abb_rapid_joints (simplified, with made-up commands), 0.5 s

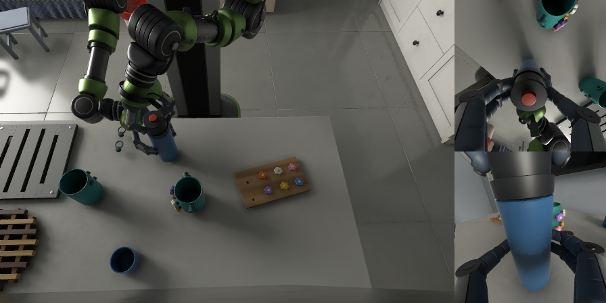R joints 9 -14 85 80 -96 -14, 420 -46 841, 63 76 -17, 77 -64 -1, 54, tips 0 -36 145, 12 35 146, -12 35 146. L joints -36 2 119 8 -82 170, 424 -46 949, 0 0 -100, 67 -74 0, 49, tips 0 33 146, 12 -33 147, -12 -35 147. Torso joints 658. Base. Camera 789 123 1501, -45 2 -89, 2 100 2
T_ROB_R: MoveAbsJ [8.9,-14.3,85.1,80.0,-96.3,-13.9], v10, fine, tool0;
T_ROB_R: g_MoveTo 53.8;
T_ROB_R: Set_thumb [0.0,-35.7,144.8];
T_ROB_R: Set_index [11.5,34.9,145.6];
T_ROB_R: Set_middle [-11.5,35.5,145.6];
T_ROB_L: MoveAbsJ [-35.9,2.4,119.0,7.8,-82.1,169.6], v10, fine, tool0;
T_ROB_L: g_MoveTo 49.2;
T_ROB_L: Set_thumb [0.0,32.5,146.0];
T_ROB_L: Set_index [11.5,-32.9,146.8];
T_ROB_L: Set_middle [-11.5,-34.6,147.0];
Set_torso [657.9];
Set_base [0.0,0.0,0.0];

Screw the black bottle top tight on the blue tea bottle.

T_ROB_R: MoveAbsJ [8.8,-14.4,85.2,80.0,-96.2,-13.9], v10, fine, tool0;
T_ROB_R: g_MoveTo 39.1;
T_ROB_R: Set_thumb [0.0,5.6,129.2];
T_ROB_R: Set_index [11.5,-0.1,133.1];
T_ROB_R: Set_middle [-11.5,-0.6,132.3];
T_ROB_L: MoveAbsJ [-29.3,8.3,111.6,38.1,-101.8,123.7], v300, fine, tool0;
T_ROB_L: g_MoveTo 31.6;
T_ROB_L: Set_thumb [0.0,13.9,140.5];
T_ROB_L: Set_index [11.5,-18.5,143.5];
T_ROB_L: Set_middle [-11.5,-18.2,143.7];
Set_base [0.0,-0.1,0.0];
